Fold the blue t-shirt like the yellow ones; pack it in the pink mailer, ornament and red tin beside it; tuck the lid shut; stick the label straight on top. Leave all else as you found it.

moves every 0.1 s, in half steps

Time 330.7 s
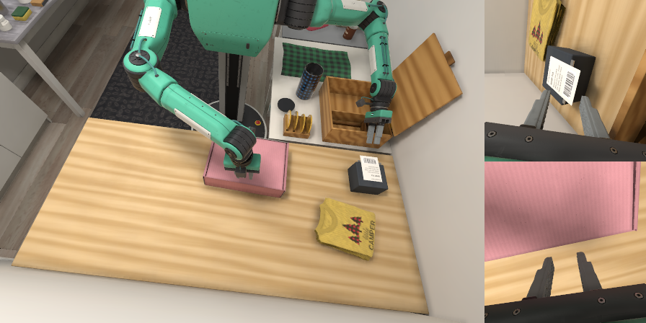C563 R512680328514599498598486485034e430620391 L647686372493557418505582557043e650634511

Re537486503 Le511454466
R498498505e538486502 Le513456465
Re538486502 L497498503e513458465
Re538490502 Le513462465
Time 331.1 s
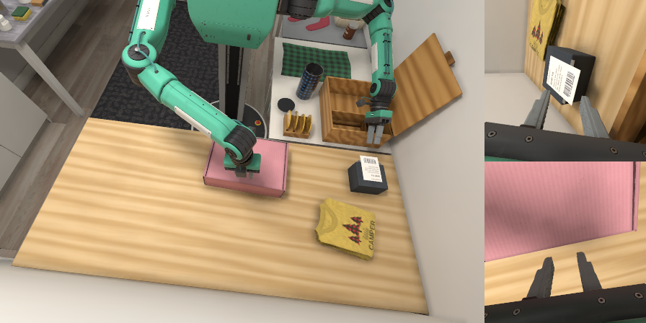C563 R512680328514599498598486485034e431616392 L647686372493557418505582557043e650626509

R497498503e538494502 Le513468465
Re538494502 L495498503e513470465
Re538496502 Le511472466
hold
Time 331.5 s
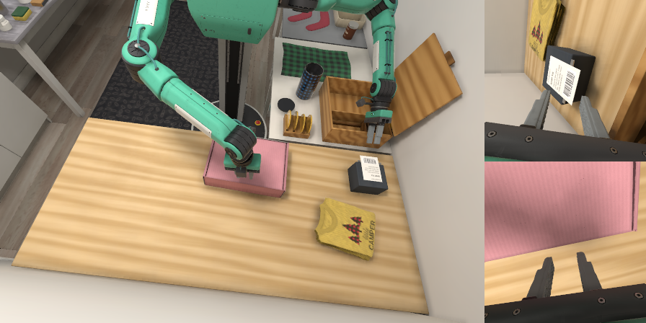C563 R512680328514599498598486485034e432613392 L647686372493557418505582557043e651621507

Re537500503 Le512478468
L495496503
L495496503
hold
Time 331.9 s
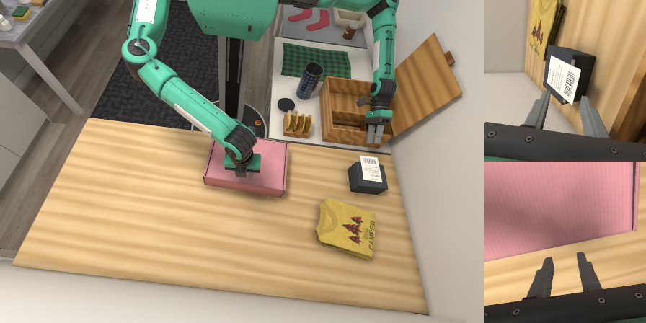C563 R512680328514599498598486485034e432612392 L647686372493557418505582557043e651620507

hold
L495496503500498500500
L494494501500492500503
L493490499500486500500
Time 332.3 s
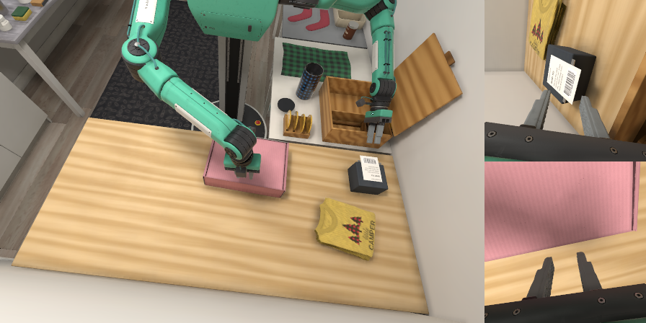C563 R512680328514599498598486485034e432612392 L647686372495558418503582557045e649624508

L492488497498482501500
L492488497498480501500
L495490498500480500500
L495490498500484500500
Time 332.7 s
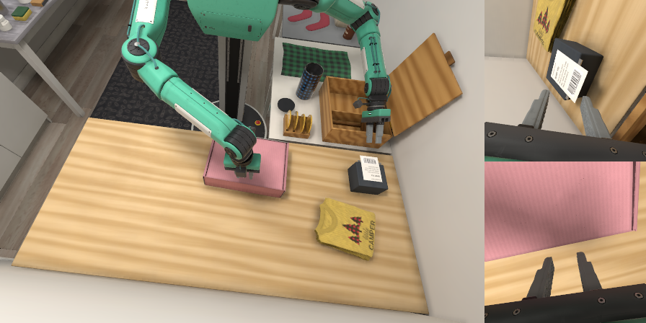C563 R512680328514599498598486485034e432612392 L646683371507557418495582557046e642640511

L496494500500488500500
hold
L497498503500498500500
hold
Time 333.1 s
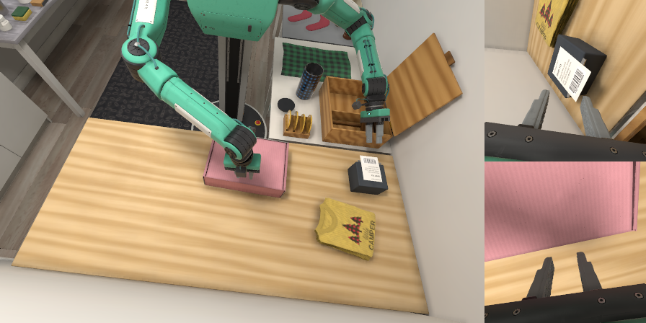C563 R512680328514599498598486485034e432612392 L645683371512557419492582557046e639644511

hold
hold
L496500502e527470477
Le544438471
Le550422466
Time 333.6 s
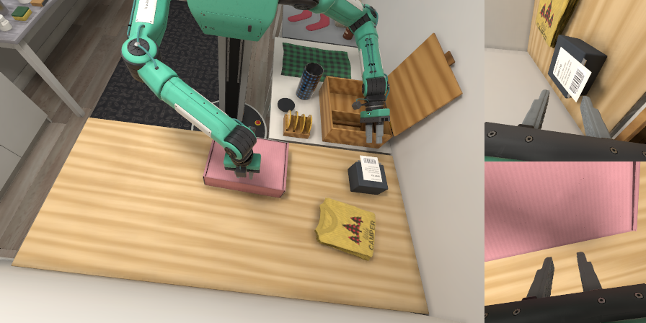C563 R512680328514599498598486485034e432612392 L645683371512557419492582557046e643638510

L497500503e547424463
L495500504e541430459
Le535434457
Le531438453
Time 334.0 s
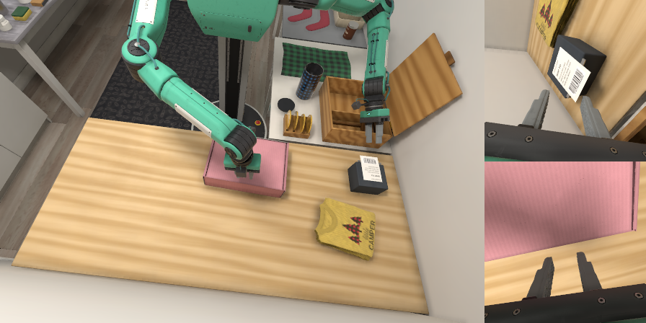C563 R512680328514599498598486485034e432612392 L645683371512557419492582556046e650624506

L497500503e527442454
Le525446453
L497500503e522450452
Le519454451
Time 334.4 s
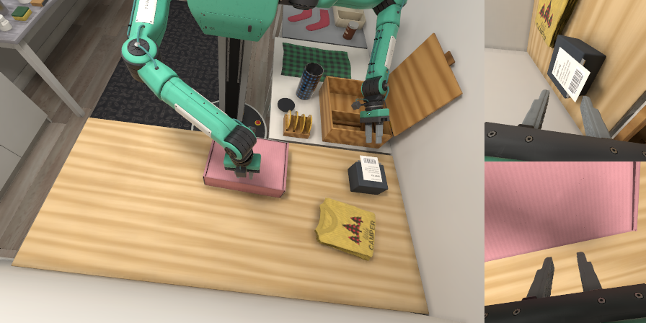C563 R512680328514599498598486485034e432612392 L645683371512557419492582556046e654612501

R497498503 Le517458455
L497500503e515460451
Le513462452
Le512462450
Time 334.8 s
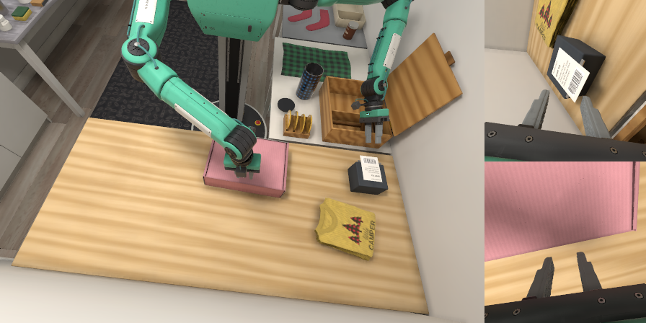C563 R512680328514599498598486485034e432612392 L645683371512557419492582556046e656603496

Le510468451
L497500503e509472454
Re532506503 L497500503501500502500e507474453
Le504474452
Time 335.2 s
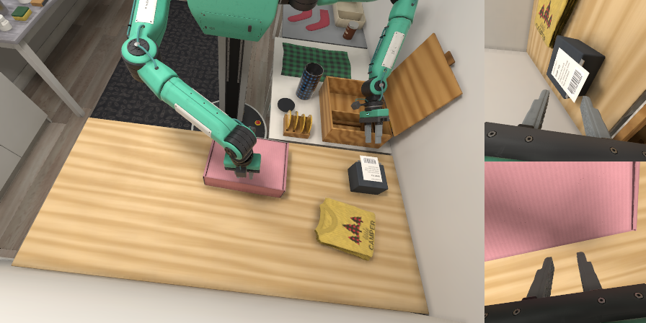C563 R512680328514599498598486485034e432612392 L645683371512557419491582556046e657596491

Le503478454
Le503482454
hold
hold
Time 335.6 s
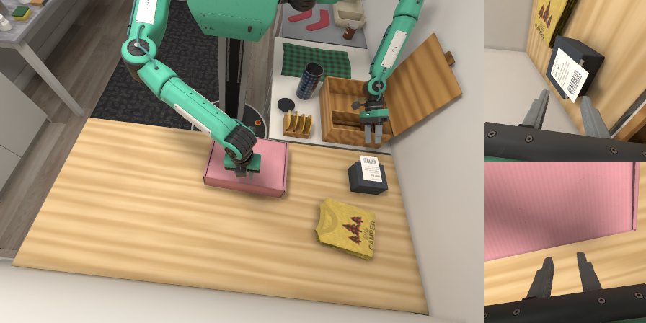C563 R512680328514599498598486485034e432612392 L645683371511557419491582556046e657590486

hold
hold
L497500503
L496500502
L496498500500494500500
